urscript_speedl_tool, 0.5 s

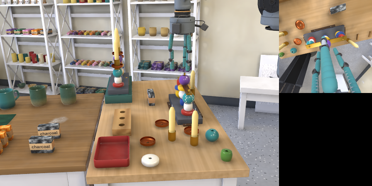R 166 313 1159, 0 100 -1, -52 0 85, 62. Base. Camera 519, -1 35 94, 100 3 0

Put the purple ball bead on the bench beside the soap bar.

speedl(in_tool([-0.025, -0.005, 0.097, 0.00, 0.00, 0.00]), a=5)
rq_move(131)
set_base([0.000, 0.000, 0.000])
